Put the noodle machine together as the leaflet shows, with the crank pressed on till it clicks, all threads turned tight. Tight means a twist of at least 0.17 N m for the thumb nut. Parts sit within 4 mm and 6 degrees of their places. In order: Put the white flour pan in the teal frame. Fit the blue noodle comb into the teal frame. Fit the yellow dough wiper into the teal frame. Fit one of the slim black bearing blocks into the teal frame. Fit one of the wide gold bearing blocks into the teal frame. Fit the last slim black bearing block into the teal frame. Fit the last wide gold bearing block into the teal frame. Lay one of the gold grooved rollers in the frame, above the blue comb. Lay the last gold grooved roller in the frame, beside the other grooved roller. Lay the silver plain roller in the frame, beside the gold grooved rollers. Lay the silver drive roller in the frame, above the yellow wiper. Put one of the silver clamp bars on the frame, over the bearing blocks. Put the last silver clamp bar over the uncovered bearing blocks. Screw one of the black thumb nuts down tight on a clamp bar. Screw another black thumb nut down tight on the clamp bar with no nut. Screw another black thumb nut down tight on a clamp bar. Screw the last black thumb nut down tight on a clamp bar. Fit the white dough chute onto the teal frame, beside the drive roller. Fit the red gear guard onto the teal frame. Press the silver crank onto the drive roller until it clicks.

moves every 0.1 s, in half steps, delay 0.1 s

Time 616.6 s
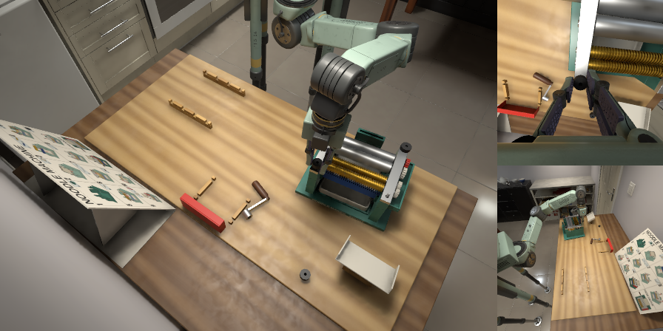C556 R532651359500600500596500473023e583622427

R500502500500382500500
R500502500500380500500
R500500500500380500500
R500498500500380500500
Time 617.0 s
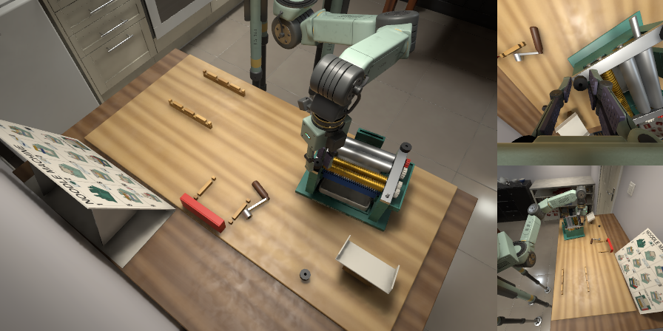C556 R532652359501600500582499557030e582617429

R500498500499378502500
R500500500500380500500
R501500498500380500500e498486506
R501500498500380500500
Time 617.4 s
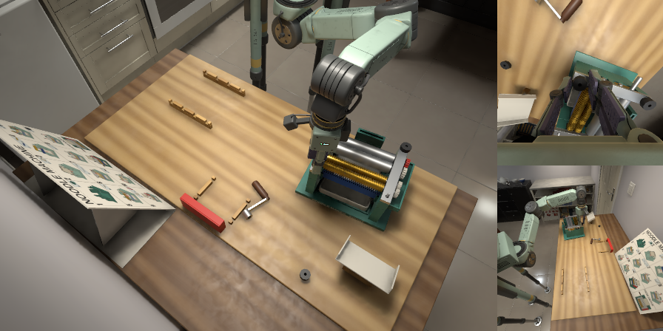C556 R532651359500600501516499599030e581612431

R501502498500382500500e503504500
R500500500500380500500e503506500
R500500500500382500500e504510498
R500498500498382499500
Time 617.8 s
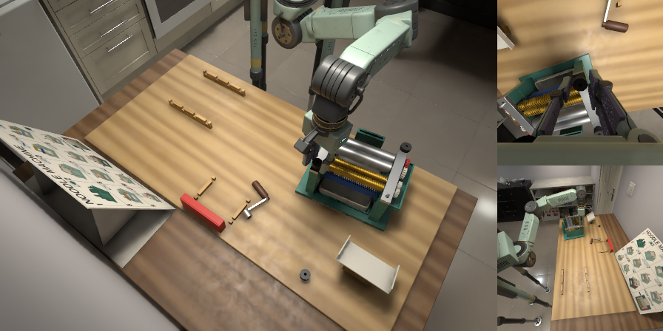C556 R532652359500600501426499567030e581611431

R500500500498378499500e502498504
R502500501500378500500e502500501
R502502501499378502500e504506498
R500500500500382500500e502502501
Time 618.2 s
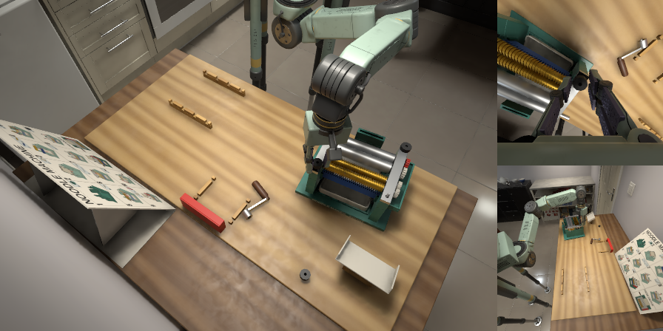C556 R532652359500600500402500482030e581611432

R500500500500380500500e502502501
R500498500500380500500e500500500
R500500500500380500500e499496502
R499500502500382500500e500500500
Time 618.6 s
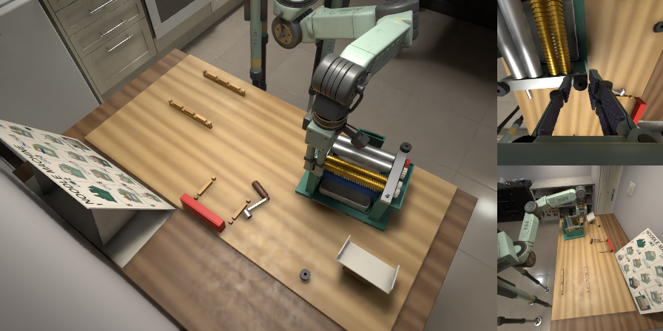C556 R532651359500600500452500412030e582612432

R499500502500396500485
R500500500500480500500
R500500500500568500500
R500502500500612500500
